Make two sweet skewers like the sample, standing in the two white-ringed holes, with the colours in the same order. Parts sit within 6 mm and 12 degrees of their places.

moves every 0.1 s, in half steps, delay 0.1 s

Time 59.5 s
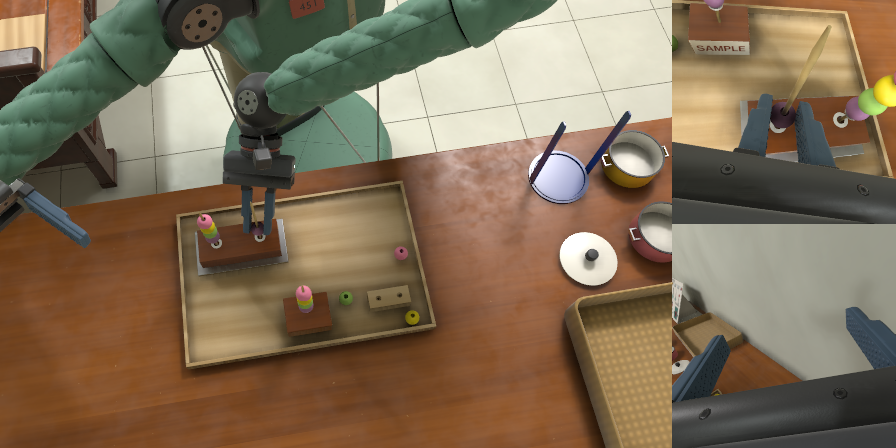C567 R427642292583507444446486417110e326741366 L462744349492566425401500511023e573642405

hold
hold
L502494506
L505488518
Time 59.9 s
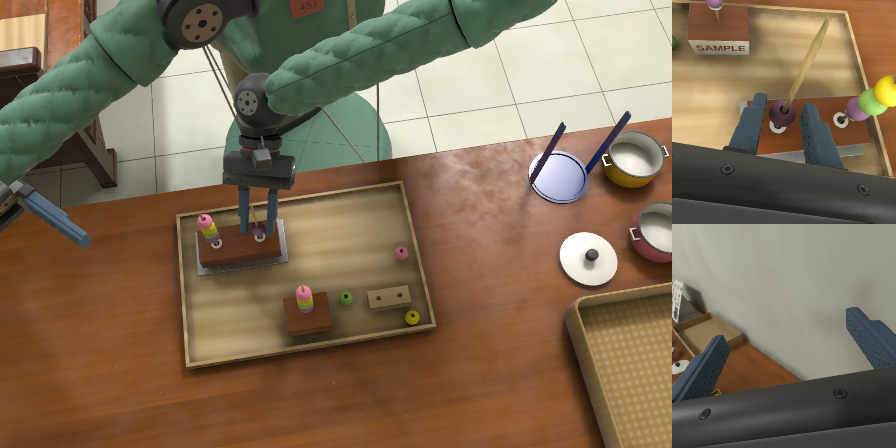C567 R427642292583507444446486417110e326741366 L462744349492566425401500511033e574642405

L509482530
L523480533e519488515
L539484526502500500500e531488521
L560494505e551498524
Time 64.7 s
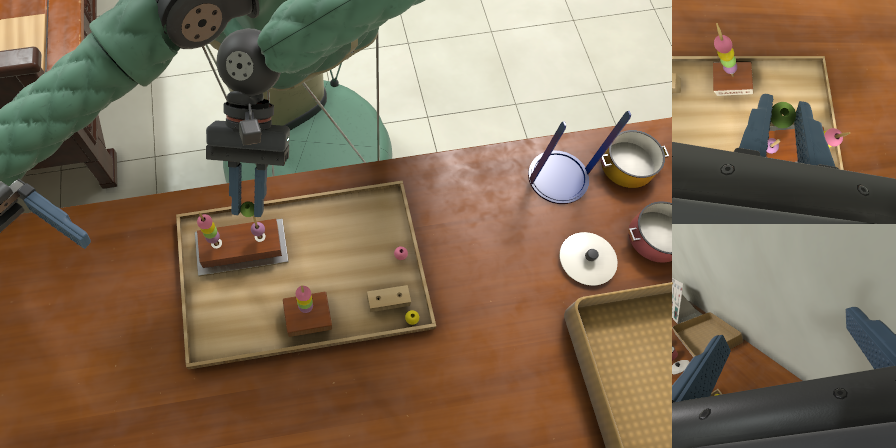C567 R427642292583507444446486417110e326741366 L463712343493571430401500510022e575621422

hold
L499498520
L497502532
L497508530
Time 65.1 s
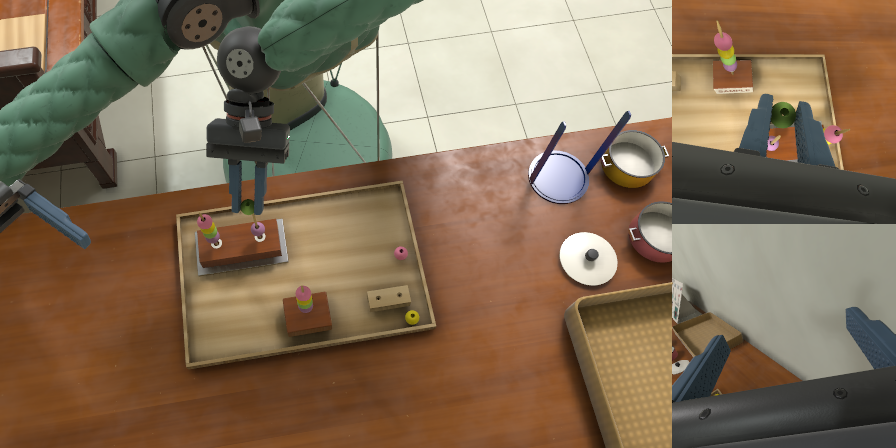C567 R427642292583507444446486417110e326741366 L463712346493571430401500510022e576621422

L499518518
L500528510e487514481
L500534506e485518477
L498548506e485528469
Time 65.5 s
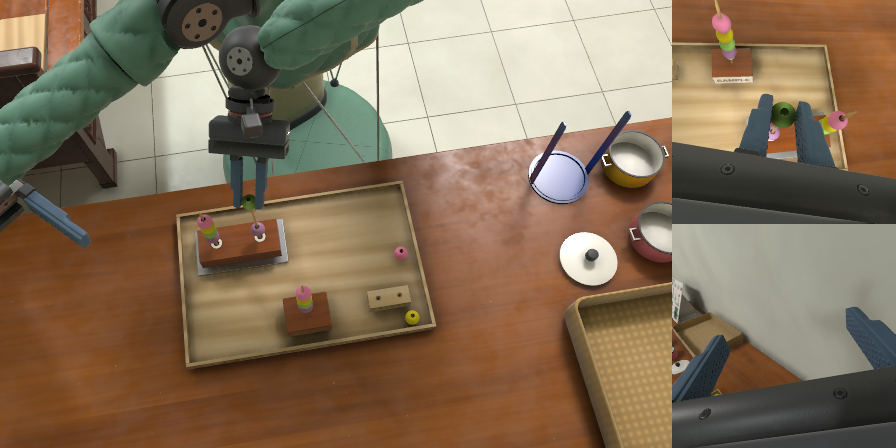C567 R427642292583507444446486417110e326741366 L462717348493571430401500510022e575622421

L498564506e482538461
L498572506e480542457
L498568506e482544459
L498556508e484538465
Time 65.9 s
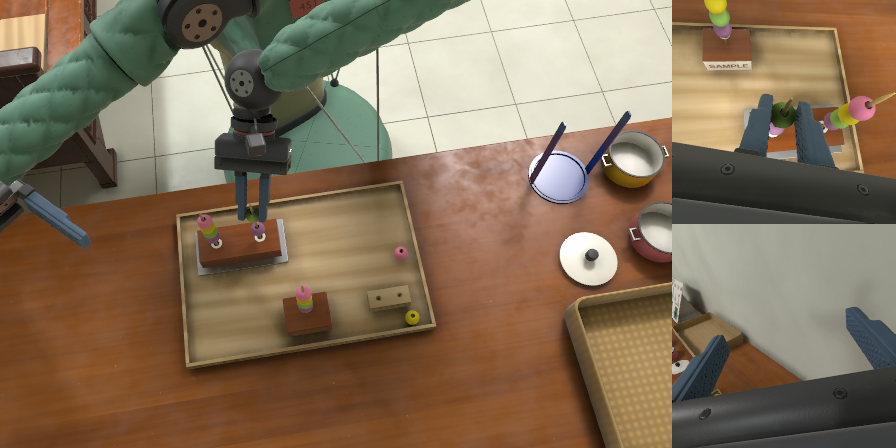C567 R427642292583507444446486417110e326741366 L462731349493571430401500510022e572627415

L500540506e487530473
L500518504
hold
L500498504
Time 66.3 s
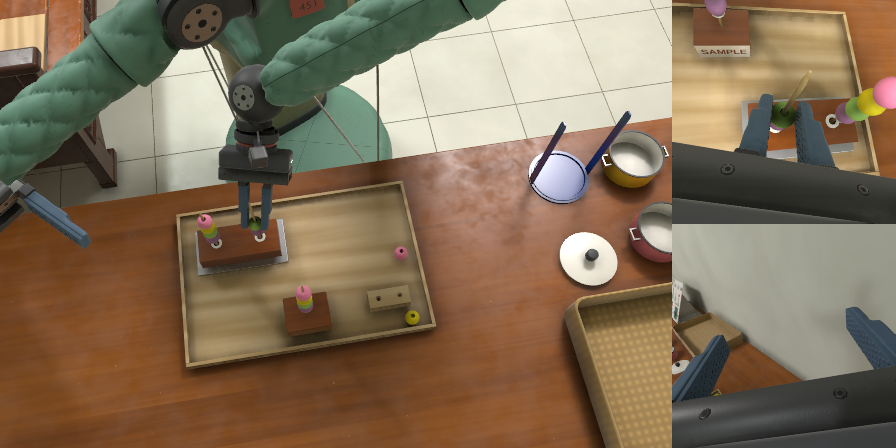C567 R427642292583507444446486417110e326741366 L462739350493571430401500510022e571633410

hold
L502496502500500500511
L500496502
hold
L500498504
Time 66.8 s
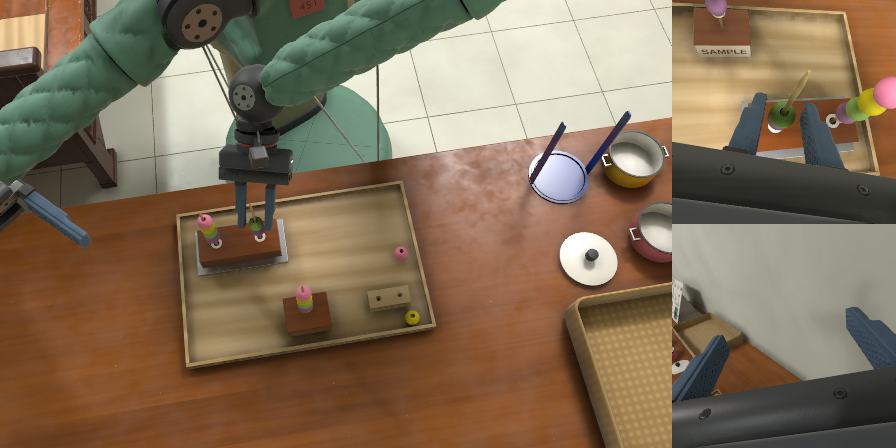C567 R427642292583507444446486417110e326741366 L462739350493571430401500510033e571633410

L502496506
L505490520500498500500
L511484534502496500500
L526482537504494500500e515486515
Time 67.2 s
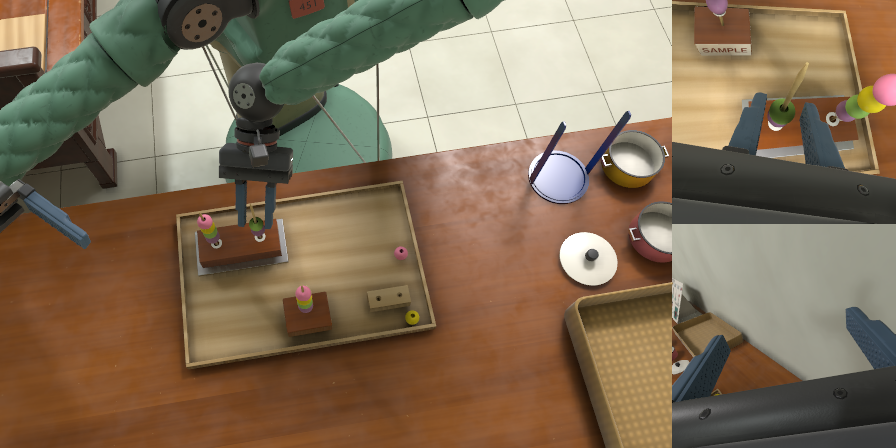C567 R427642292583507444446486417110e326741366 L462738352493571430400500509033e572631412

L543482530506492502500e527486523
L566490509508490502500e545496524
L583500484510488500500e557508522
L592510462510488500500e561520515
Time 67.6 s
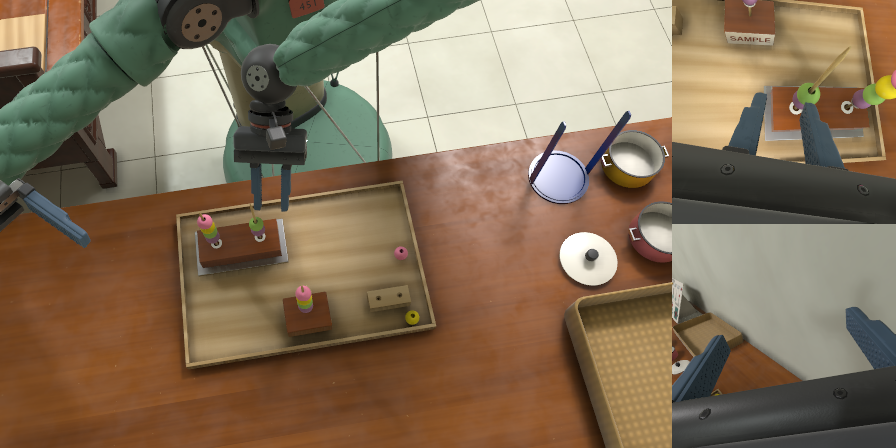C567 R427642293583507444446486417110e326741366 L473736356497574433400499503033e581629418

L596514450510488500500e559524514
L594518442508490500500e552528508
L589520438508490500500e546532504
L587520436508490500500e540534500
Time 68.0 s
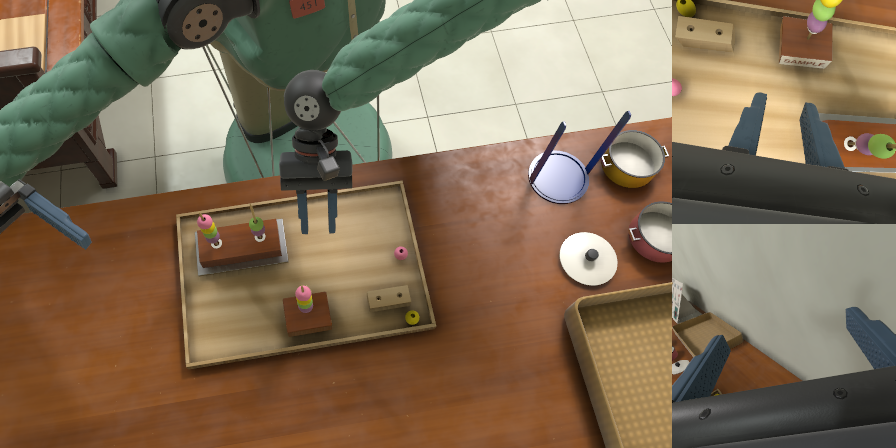C567 R427642292583507444446486417110e326741366 L491739346502578438400499496033e591632421

L589522436508490500500e538534500
L587522438506490500500e534534497
L585524438506492500500e530536493
L584526440506492500500e524538489
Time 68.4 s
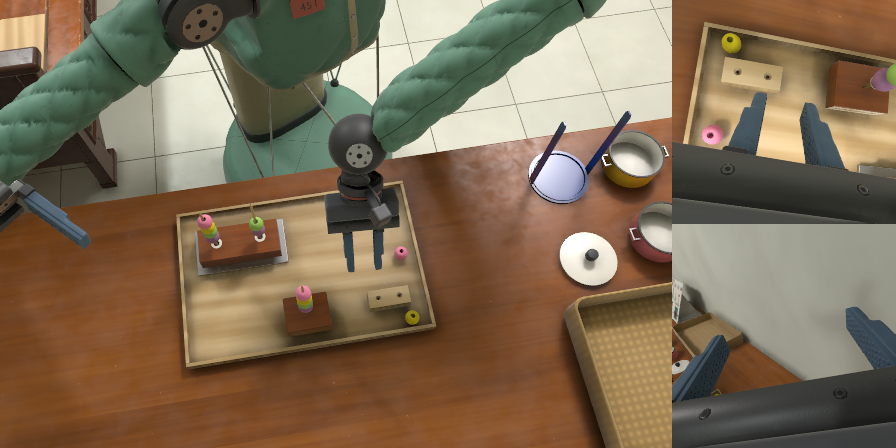C567 R427642292583507444446486417110e326741366 L509744332506582443401499489033e600639423

L578526443506492500500e519540487
L556522460504492500500e509534486
L537518472502494500500e503528484
L518508489
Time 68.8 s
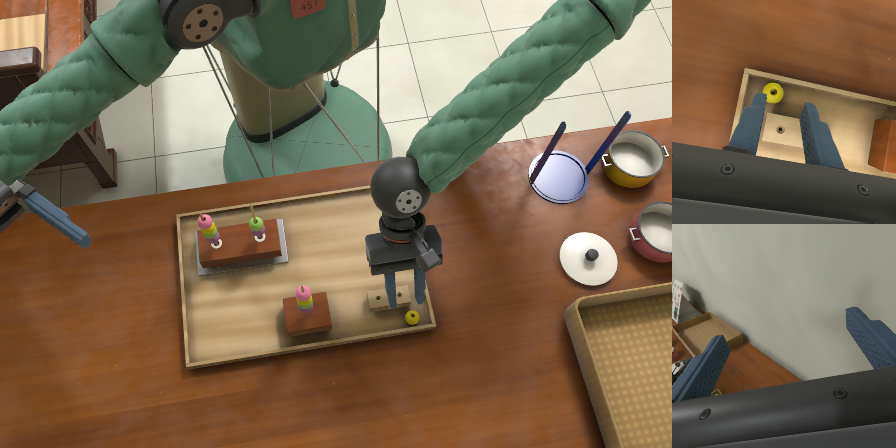C567 R427642292583507444446486417110e326741366 L526751319509585447402500483033e606646422

L506498498500500500500
hold
hold
hold
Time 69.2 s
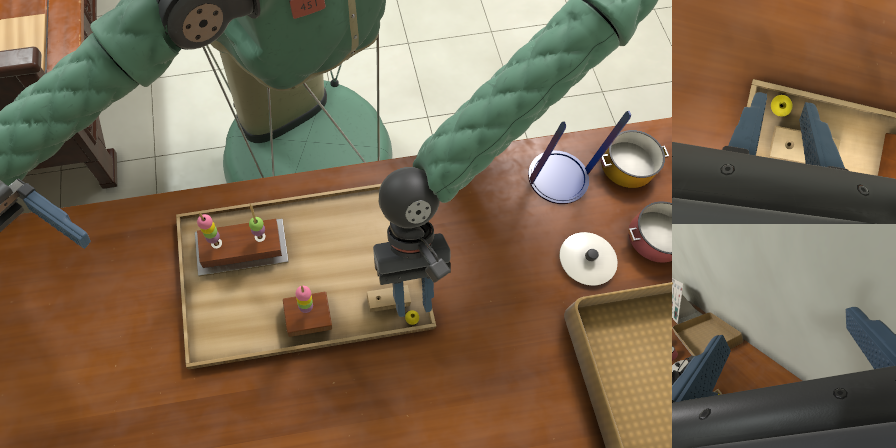C567 R427642292583507444446486417110e326741366 L527751318509585448402500482033e606646422

hold
L502512498
L502526494
L502534490
L502530490e489526474
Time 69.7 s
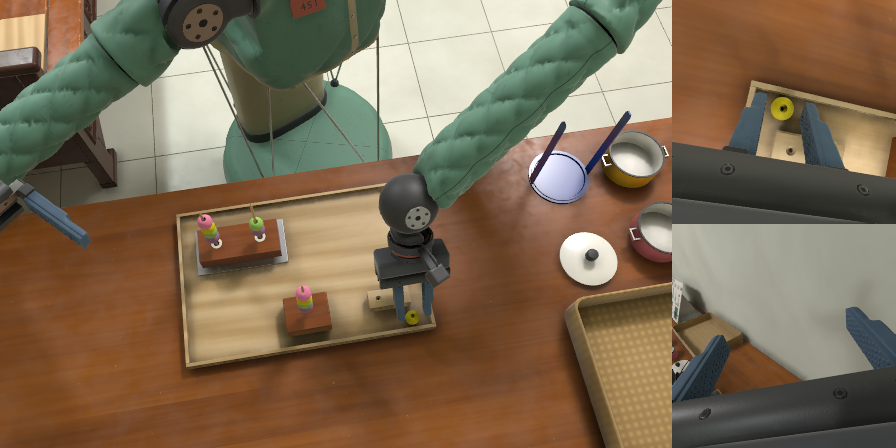C567 R427642292583507444446486417110e326741366 L527755317509585448402500482033e606648420

L502516496
hold
hold
hold
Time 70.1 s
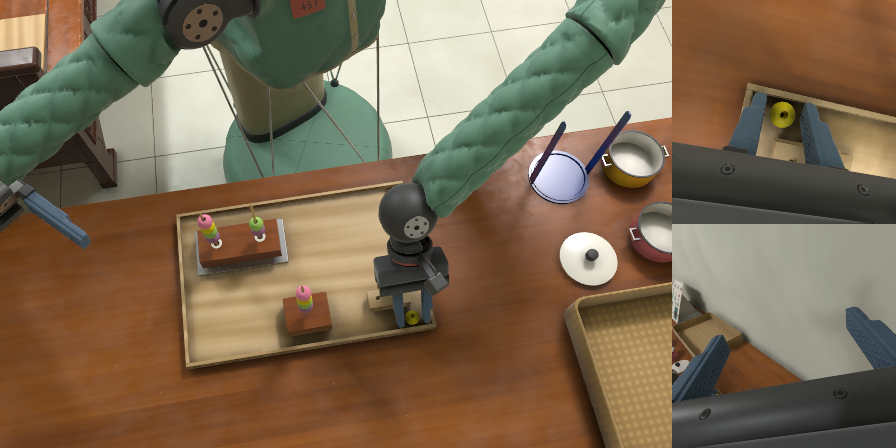C567 R427642292583507444446486417110e326741366 L528759315509585448402500482033e605651418

L500498502500500500487
hold
hold
hold
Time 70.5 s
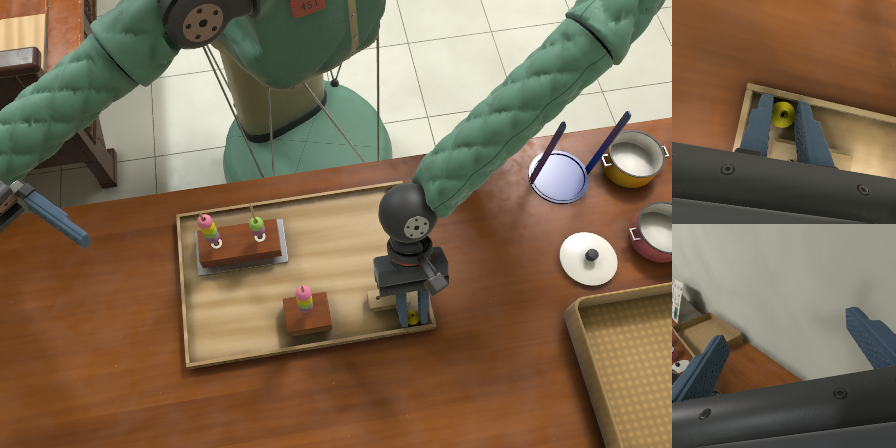C567 R427642292583507444446486417110e326741366 L528759315509585448402500482022e605651418

L500494504
L492484506
L482470511
L461454520
L441444529e464470494
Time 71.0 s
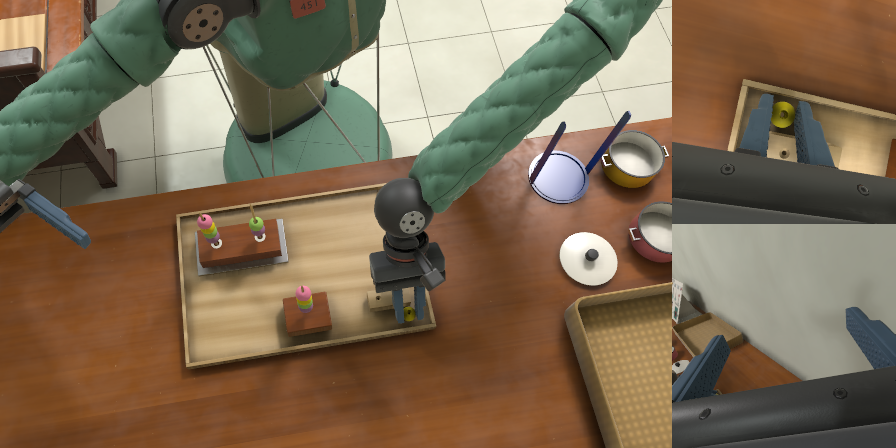C567 R427642292583507444446486417110e326741366 L525755316509585448402500482022e605649419

L427440535e456464492
L422442539e452466490
L422442539e452468490
L420442539e450470490
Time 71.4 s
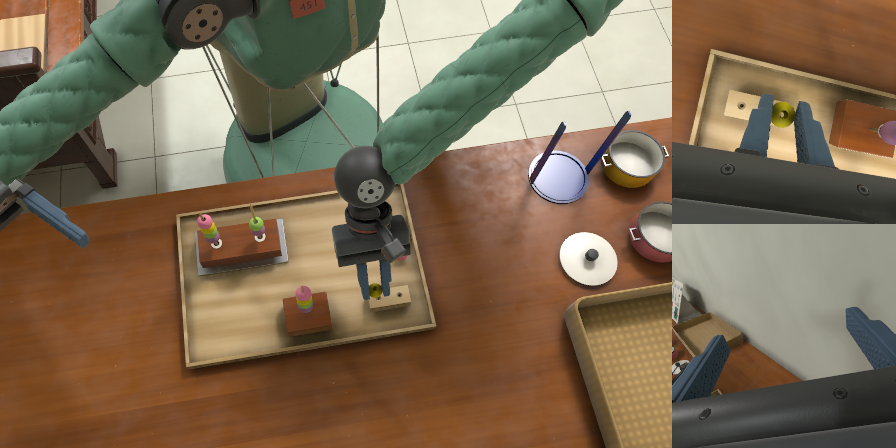C567 R426642292583507444446486417110e326741366 L507742325510585448402500482022e595638419

L422442537e450472490
L420440539e448470490
L420442539e446470490
L420440539e446472492
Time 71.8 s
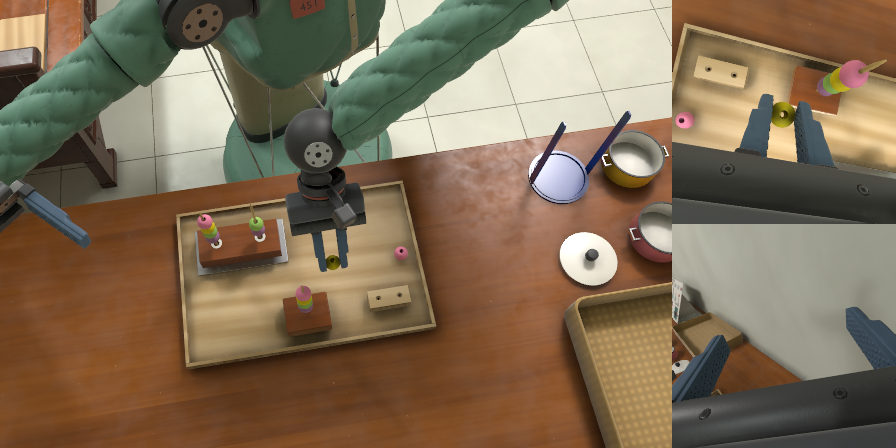C567 R427642292583507444446486417110e326741366 L490730332510585448402500482022e584630419

L422440539e444474494
L422440539e444474496
L425442537e444476494
L433448533e450482494
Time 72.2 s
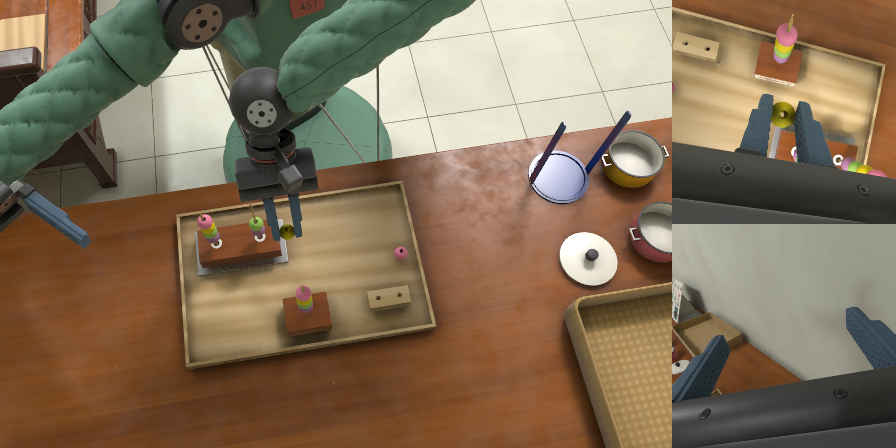C567 R427642292583507444446486417110e326741366 L473718340510585448402500482022e573622420

L447458526
L463470520
L482482511
hold
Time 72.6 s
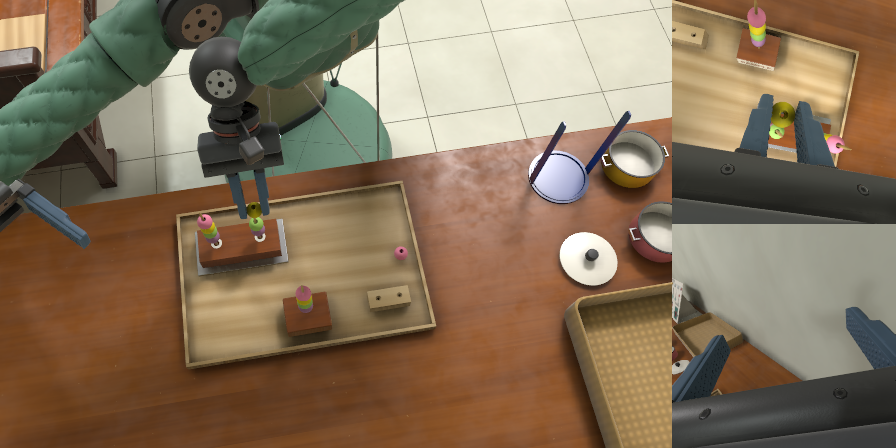C567 R427642292583507444446486417110e326741366 L465712344510585448402500482022e568619421

hold
hold
L495498516
L489500528
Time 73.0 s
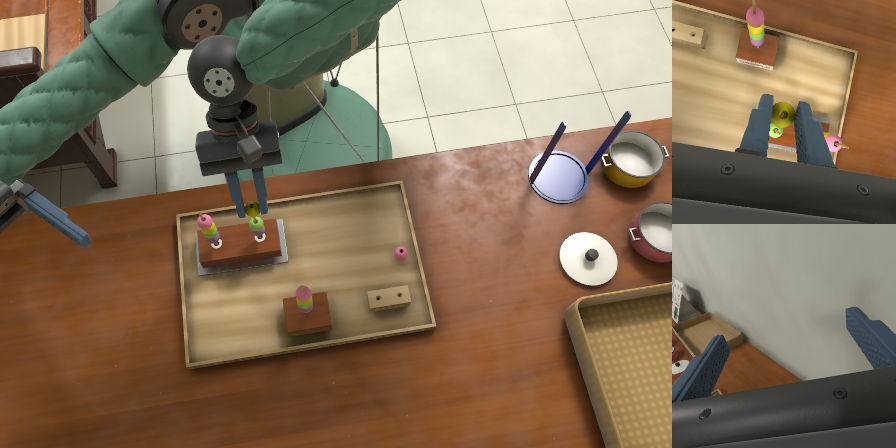C567 R427642292583507444446486417110e326741366 L465712344509585448402500482022e568619421

L491506528
L495514520
L498520510
L498526506
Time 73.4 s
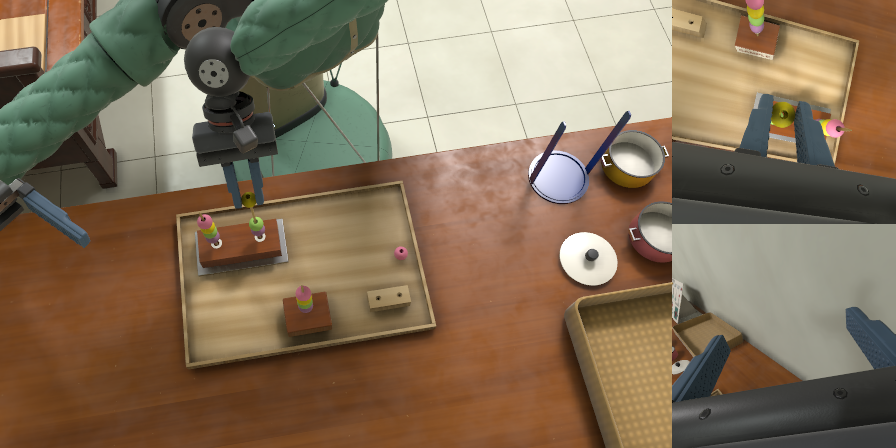C567 R427642292583507444446486417110e326741366 L463715349509585448402500482022e566619421

L500536504
L498548506e481520475
L498558508e479522471
L498558508e479526469
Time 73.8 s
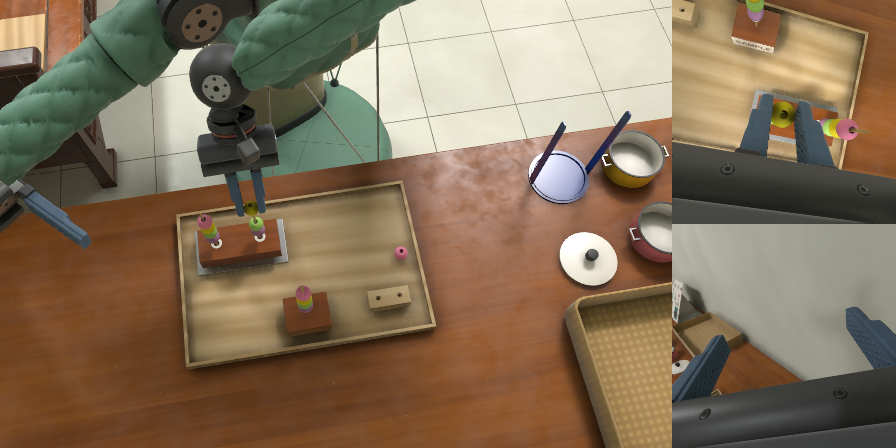C567 R427642292583507444446486417110e326741366 L463725349509585448402500482022e564622417

L498546506e483526473
L500532504e487522479
L500516504
hold
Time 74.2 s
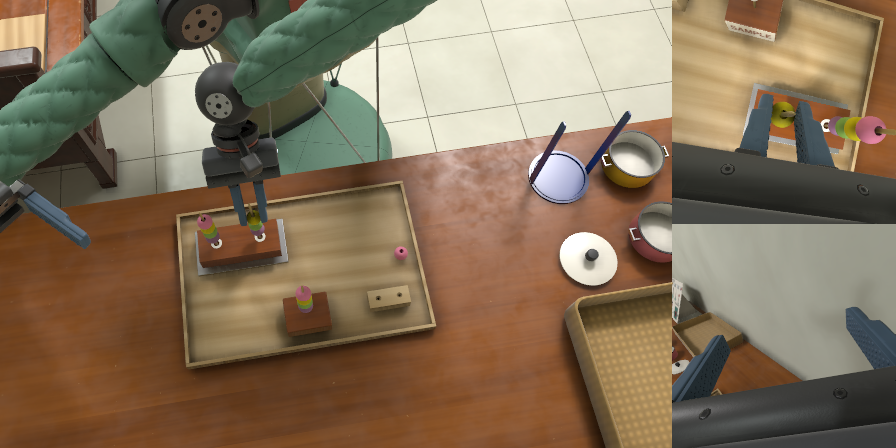C567 R427642292583507444446486417110e326741366 L462733350509585448402500482022e562624414

L500496504
hold
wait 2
L500498502500500500511
hold
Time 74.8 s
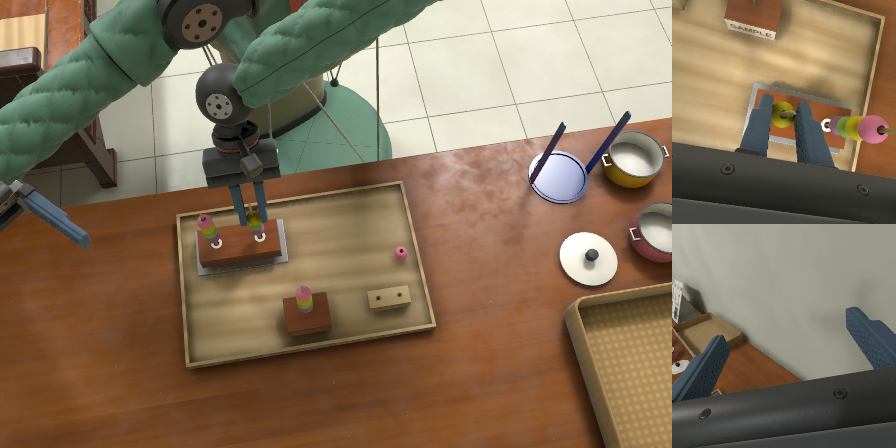C567 R427642292583507444446486417110e326741366 L462733350509585448402500482022e562624414

hold
hold
L501492512498498500500
L501482528498494500500
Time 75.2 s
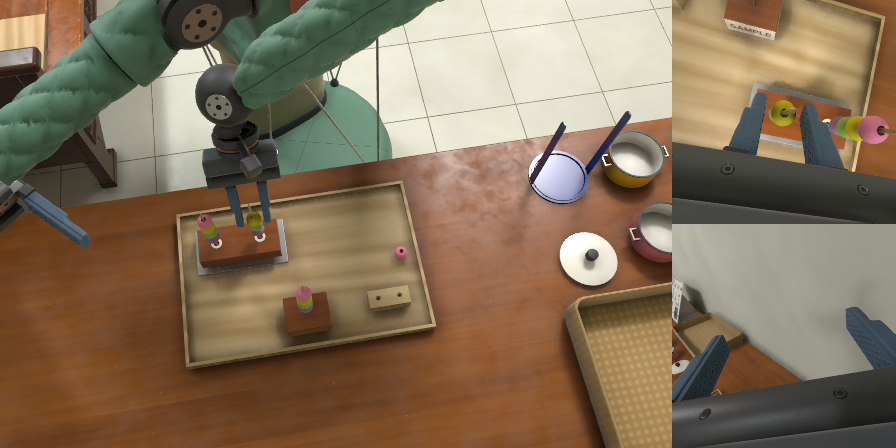C567 R427642292583507444446486417110e326741366 L462733350510585448402500482033e562624414

L508476542496488498500
L520478549494482496500
L542490544494476494500e485472521
L569506533492470494500e489476518
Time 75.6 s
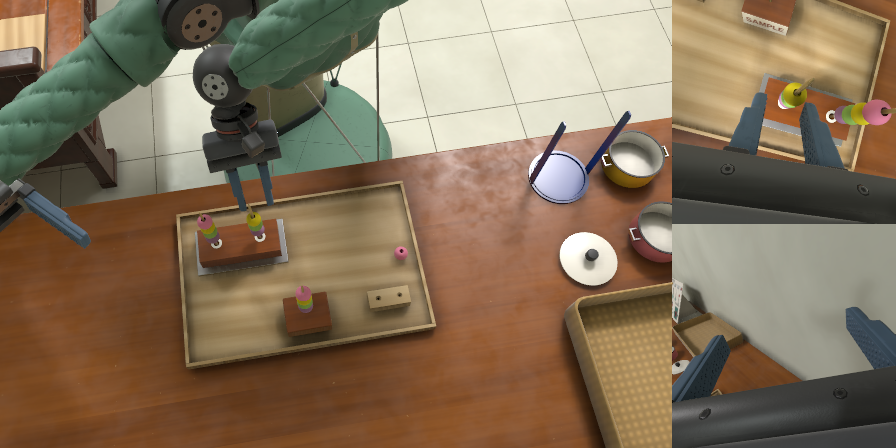C567 R427642292583507444446486417110e326741366 L465729358516583446404501472033e560618420

L591522516490466492500
L602534502490462492500
L606538490490462492500
L609542483490464492500e499512488
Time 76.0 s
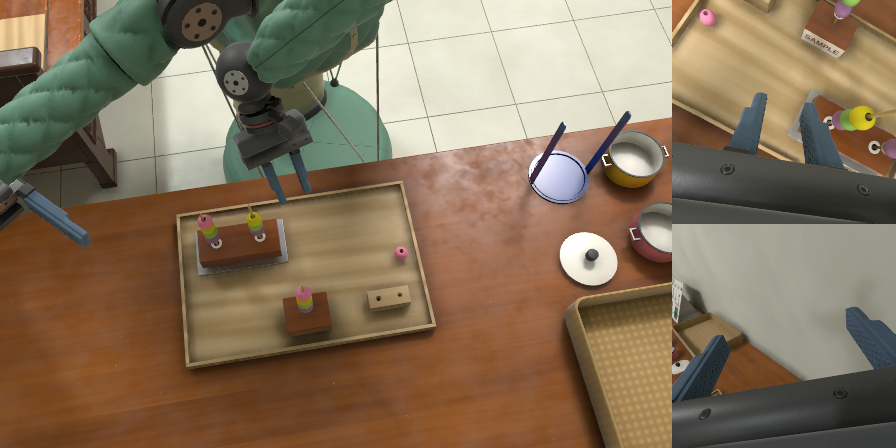C567 R427642292583507444446486417110e326741366 L484735360534578447414502449033e561615422

L609542479490464490500e495516484
L607542473488464491500e495522478
L601540468488464493500e497530472
L594538462490464492500e497534466
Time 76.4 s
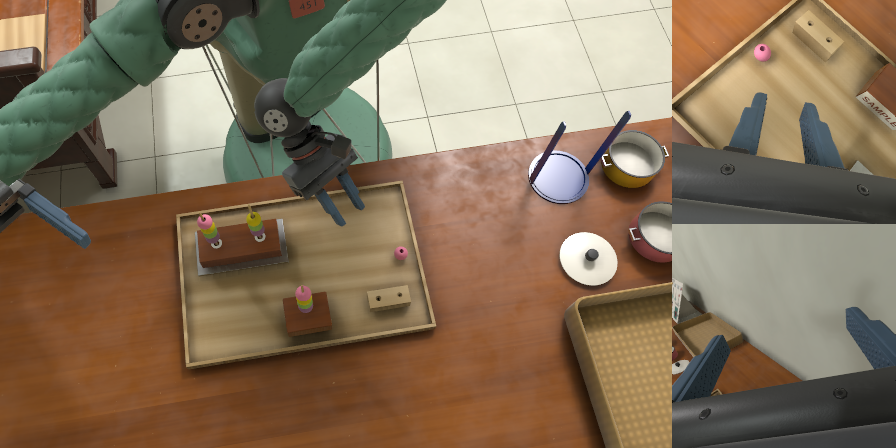C567 R427642292583507444446486417110e326741366 L507745355552571452431502428033e562619419

L578530463492470492500e495534466
L557520470494478494500e507538470
L533510483496486496500e517538473
L516502493
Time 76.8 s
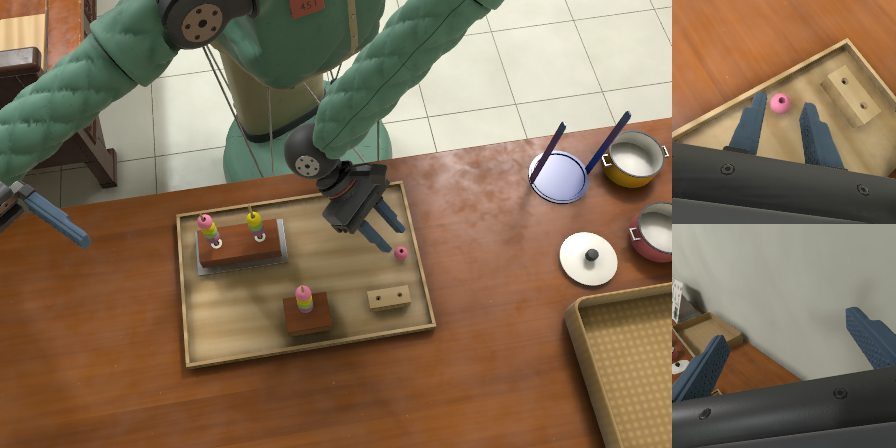C567 R427642292583507444446486417110e326741366 L522751347563566460447500416033e564625415

hold
hold
hold
hold
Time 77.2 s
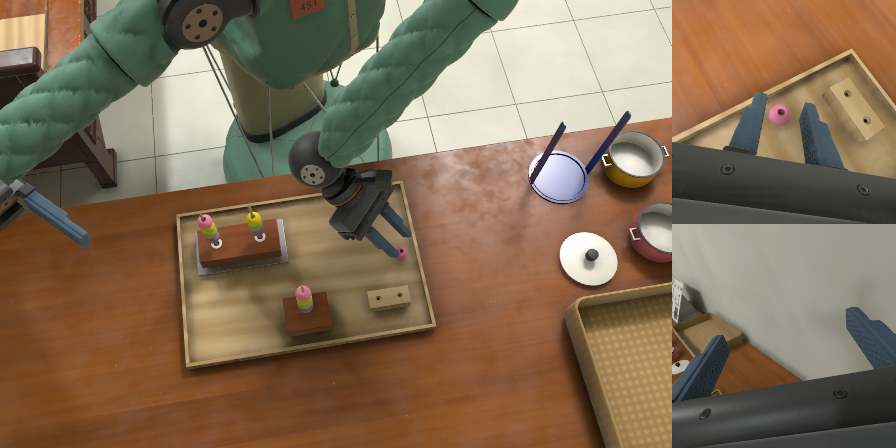C567 R427642292583507444446486417110e326741366 L523751346564566461448500415033e565625414

L504514500
L508528496e519544471
L508532496e539562464
L510528496498500500500e529554471
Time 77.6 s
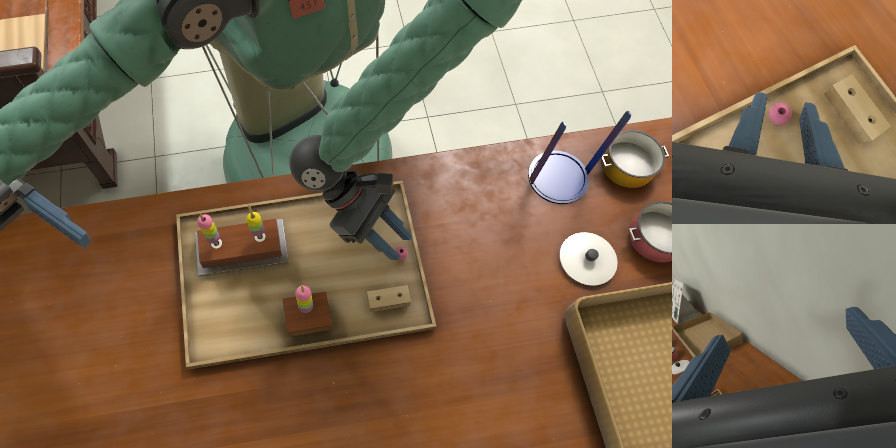C567 R426642292583507444446486417110e326741366 L524754346564566461448500415033e567628412

L506518498e507530482
Le495514488
hold
hold
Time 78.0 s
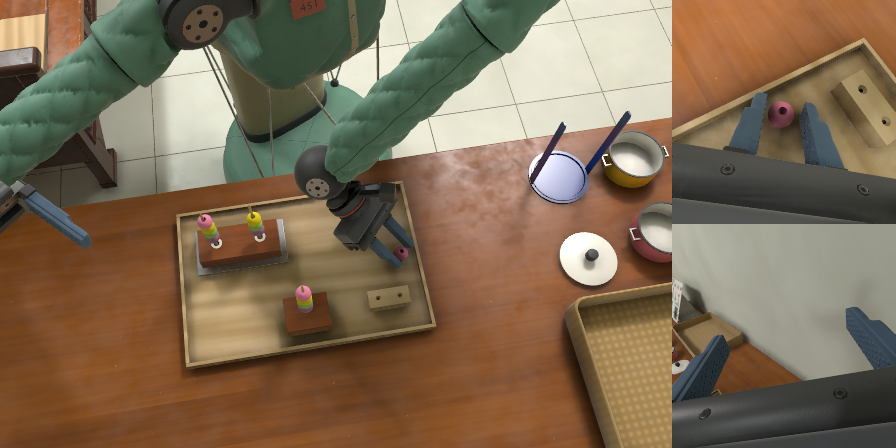C567 R426642292583507444446486417110e326741366 L525759345564566460448500415033e570634409

L502498502500500502487
hold
hold
hold
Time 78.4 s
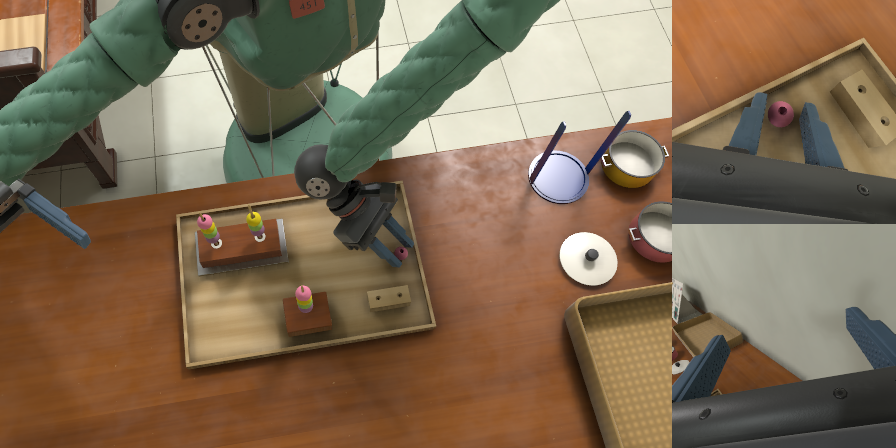C567 R427642292583507444446486417110e326741366 L525759345564566460448499415022e571635409

L498494504500502500500
L486488509500508500500
L471478513500514500500
L451458518498524500500
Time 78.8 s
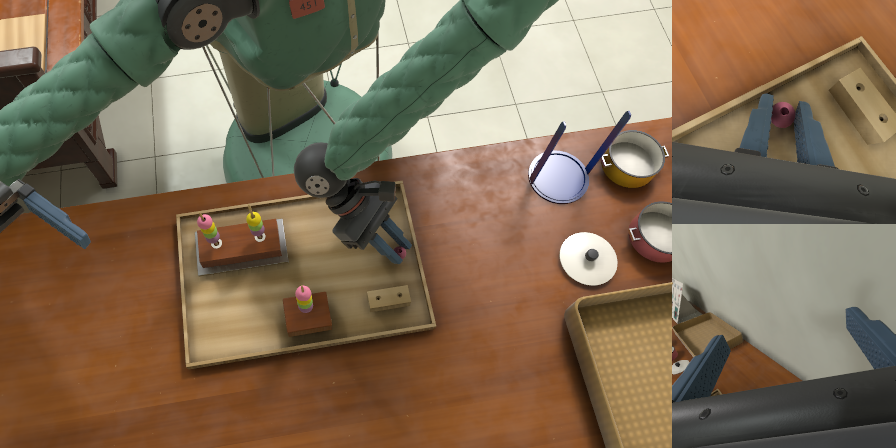C567 R427642292583507444446486417110e326741366 L523757346562566458444500417022e571633410

L435440517498532500500e481464521
L427424515500538500500e483456529
L424420513500538500500e491460530
L420416511500540500500e495462532
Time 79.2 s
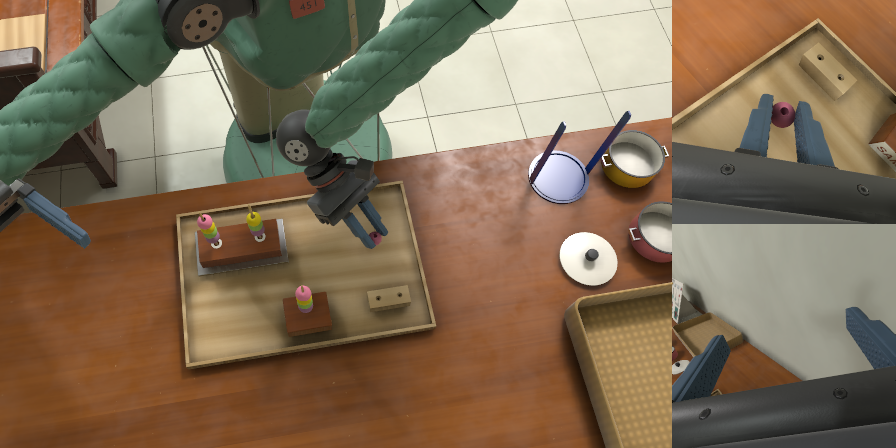C567 R426642292583507444446486417110e326741366 L509744349550566444426499433022e568623418

L420420511500540500500e497468528
L416422514500540500500e497472526
L411426516500540500500e495476522
L407432520498540502500e493482516
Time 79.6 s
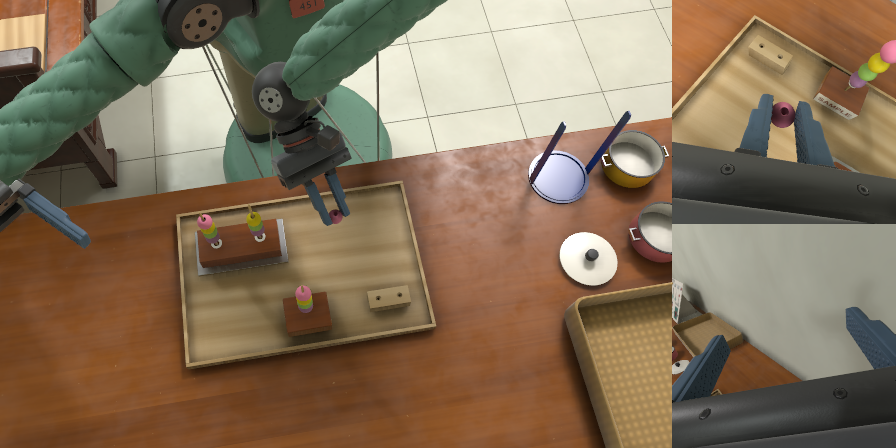C567 R427642292583507444446486417110e326741366 L491728351532566432410500457022e568615425

L407436522498540502500e492486510
L409444524500538500500e490490506
L413450524500536500500e488496501
L429462521500528500500e490500496
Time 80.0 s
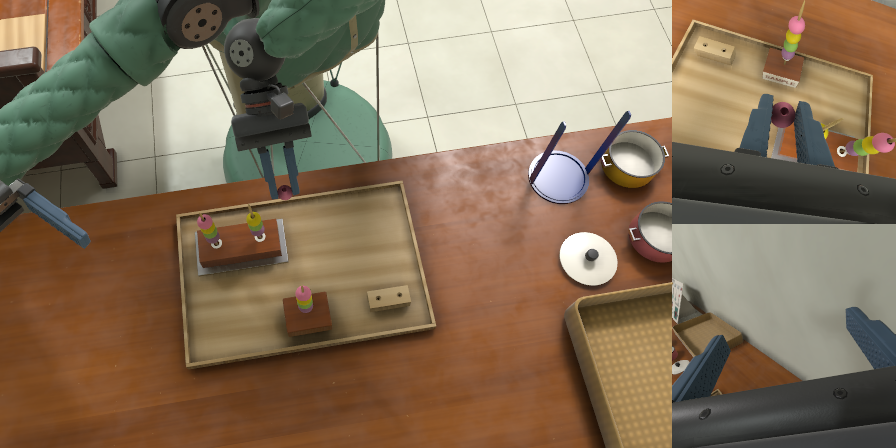C567 R427642292583507444446486417110e326741366 L471716355512566426401500484022e566611428

L451472516500520502500e492502494
L474486509500510502500e496506492
L492492504498504500500
hold
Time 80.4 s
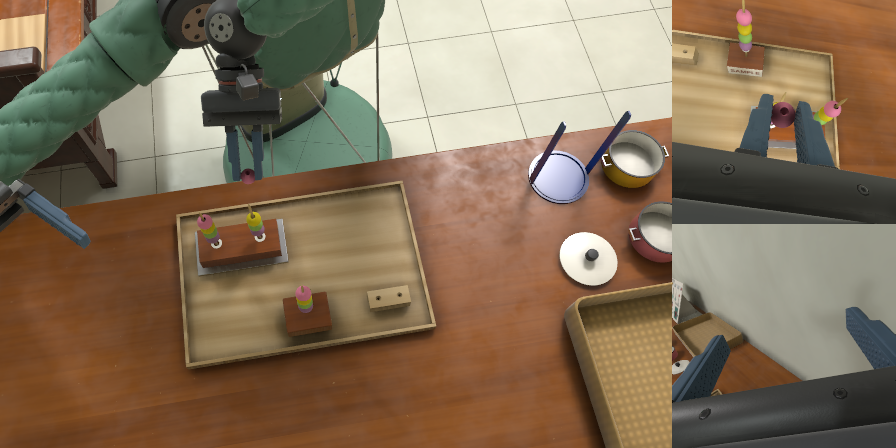C567 R427642292583507444446486417110e326741366 L462711358502566425400499496022e566611429

hold
L501498484
L503500466
L502506460
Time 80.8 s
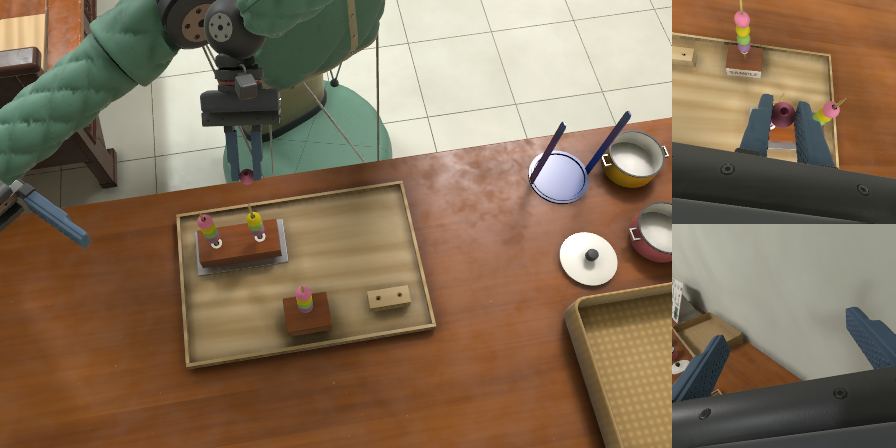C567 R427642292583507444446486417110e326741366 L462711355502565424400500497022e566612427

L501512468
L499518482e487518475
L500526498e485516477
L500542506e483522471
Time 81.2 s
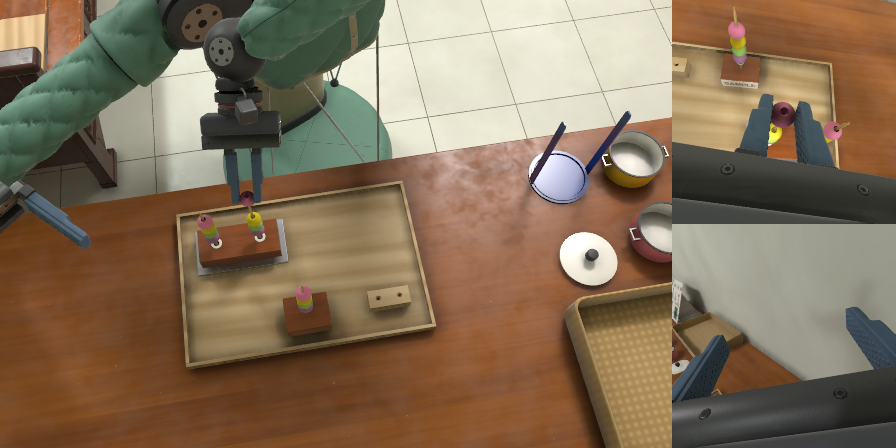C567 R427642292583507444446486417110e326741366 L462715349502565424400499496022e565615424

L502554508e482530465
L502550508e485530467
L500540508e485526471
L500520506e489516480
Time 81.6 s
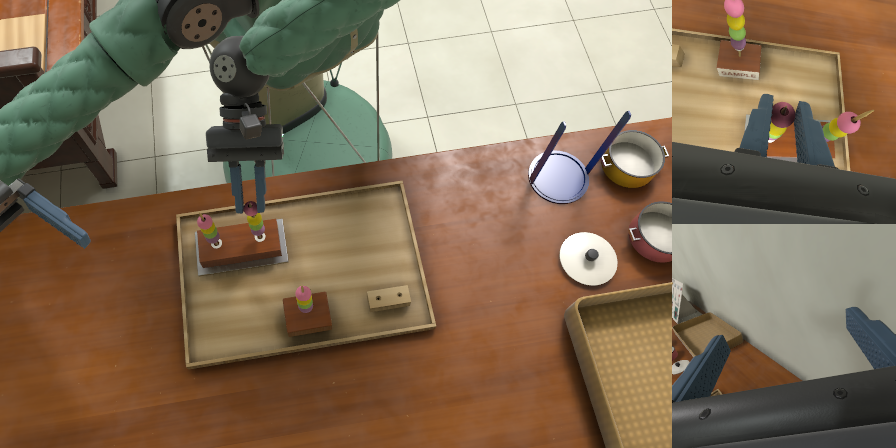C567 R427642292583507444446486417110e326741366 L462724350502565424400500496022e563618420

hold
hold
hold
L500498502500500500522
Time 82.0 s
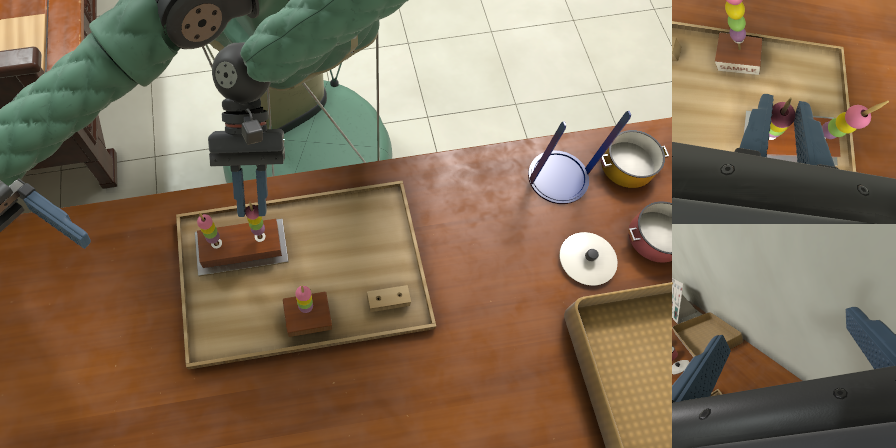C567 R427642292583507444446486417110e326741366 L462727350502565424400500496022e562620418

hold
hold
hold
L500494506
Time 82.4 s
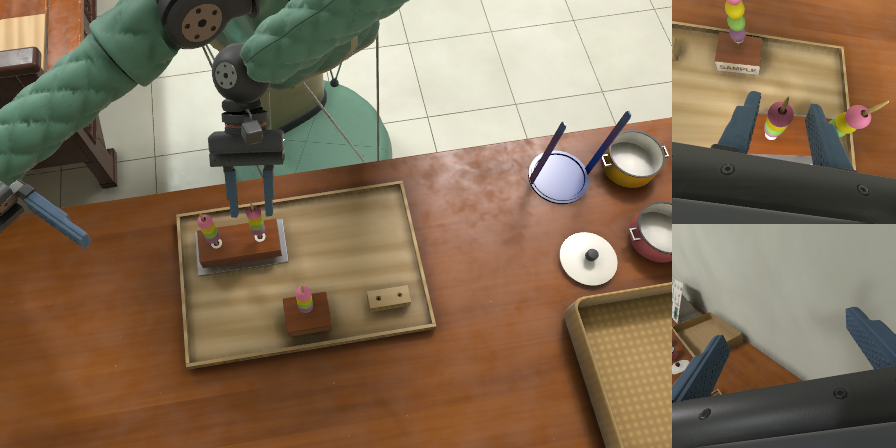C567 R427642292583507444446486417110e326741366 L462727350502565424400500496044e562620418

L501484516
L501472528
L500454546e505476526
L499438560e506464540
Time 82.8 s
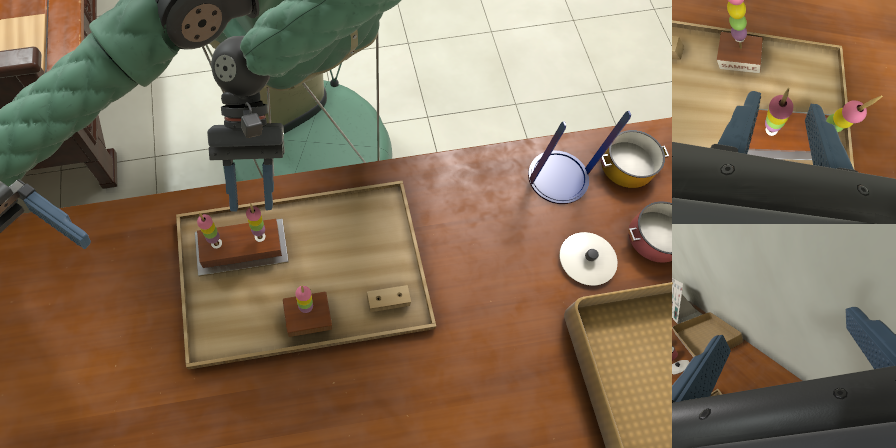C567 R427642292583507444446486417110e326741366 L462725353502565424400499497044e563618420

L497432568e508460544
L499434566e510464542
L500448552e505474532
L499464534
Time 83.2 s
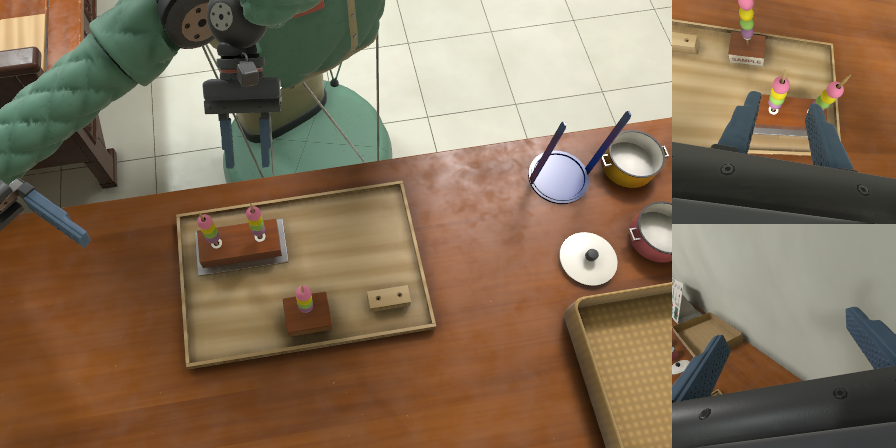C567 R427642293583507444446486417110e326741366 L462710367502565424400499497044e566607432

L499482518
hold
hold
hold
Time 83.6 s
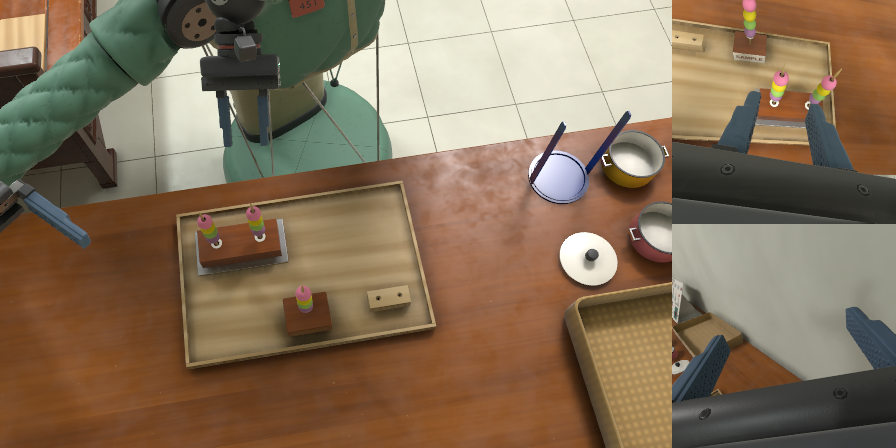C567 R427642292583507444446486417110e326741366 L461707370502565424400500496044e566606434

L500496504
hold
hold
hold
hold
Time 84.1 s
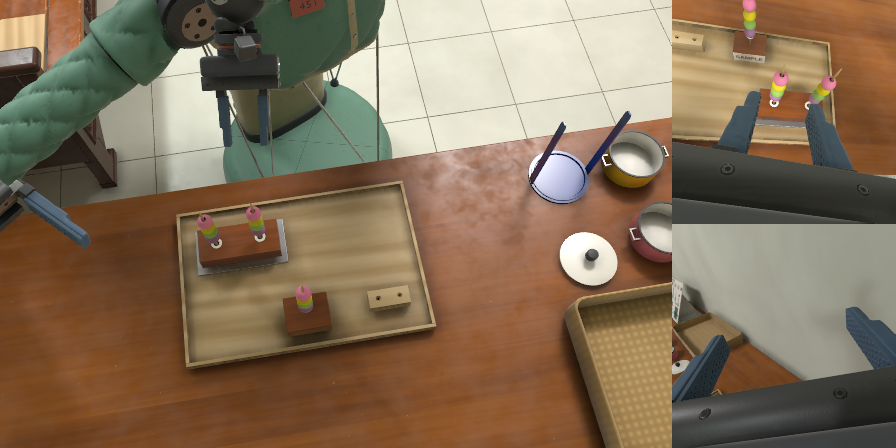C567 R427642292583507444446486417110e326741366 L461707370502565424400500496044e566606434

hold
hold
hold
hold
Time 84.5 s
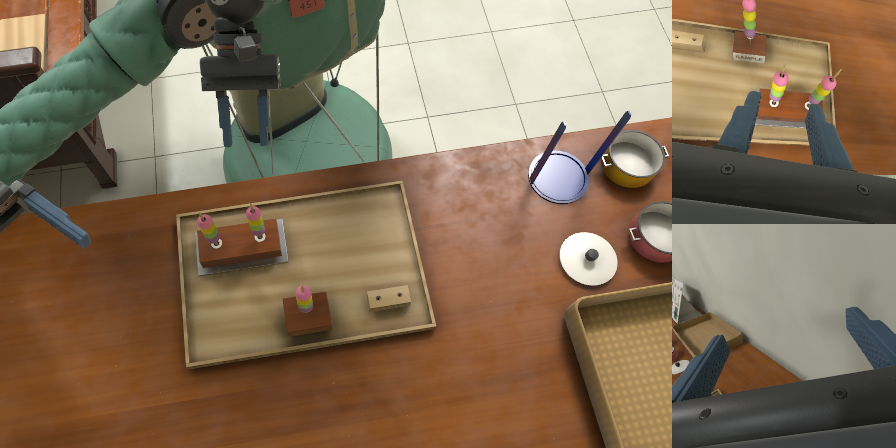C567 R427642292583507444446486417110e326741366 L461707370502565424400500496044e566606434

hold
